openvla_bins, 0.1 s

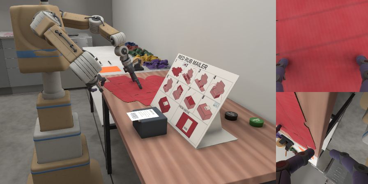R -226 -29 1370, 9 28 95, -80 59 -10, 28, tips 0 -23 146, 0 22 146. L -7 -55 1534, 39 81 44, 30 33 -89, 126, tips 0 75 146, 0 -75 147. Base. Camera 502, 0 -94 -35

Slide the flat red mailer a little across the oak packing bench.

128 128 128 128 128 128 56 128 128 128 128 128 128 126 127 129 128 128 129 255 128 128 128 128 128 128 128 128 128
